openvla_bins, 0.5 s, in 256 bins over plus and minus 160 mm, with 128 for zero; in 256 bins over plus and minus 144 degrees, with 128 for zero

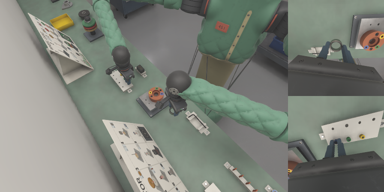R -95 -85 969, 7 53 85, -59 -66 46, 11. L 137 62 765, 7 52 85, -35 -78 51, 40. Base. Camera 809, -7 -52 -85

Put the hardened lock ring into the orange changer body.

128 128 128 128 128 128 1 80 69 173 128 128 128 0 128 128 128
